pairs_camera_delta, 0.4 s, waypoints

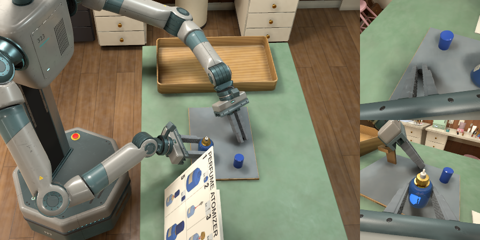R 97 101 1592, 83 7 55, 33 73 -59, 55. L 236 68 1639, 36 90 25, -83 43 -36, 13. Base. Camera 1342, 1 -63 -77

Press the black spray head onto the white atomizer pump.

R: position x=+0 y=+0 z=+1 rotation rx=-0.2 ry=+0.1 rz=+0.1 grip=-10 | L: position x=-6 y=-26 z=-36 rotation rx=+0.5 ry=-0.5 rz=-0.3 grip=-13 | base forward=+0 left=+0 turn_left=+0.0
